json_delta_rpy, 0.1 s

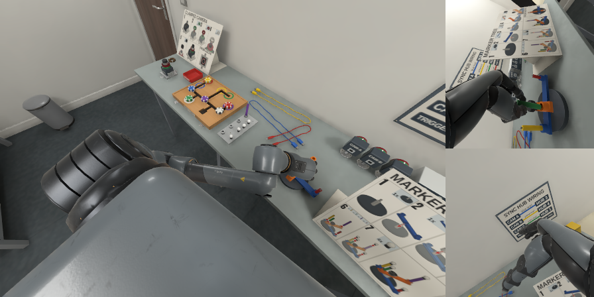R 494 -276 500, 59 67 -45, 70 -70 -12, 96, tips 17 -13 122, 29 106 123, 6 107 125, -18 107 121. L 454 -40 131, 57 0 -82, -26 95 -18, 0, tips 16 -33 123, 24 -55 124, 6 -45 63, -14 -43 56. Base. Head 37 57. Camera 105 42 631, 43 33 -84, 61 -79 0

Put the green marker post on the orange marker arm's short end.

{"left": {"position": {"x": 0.2, "y": -0.6, "z": -3.0}}}
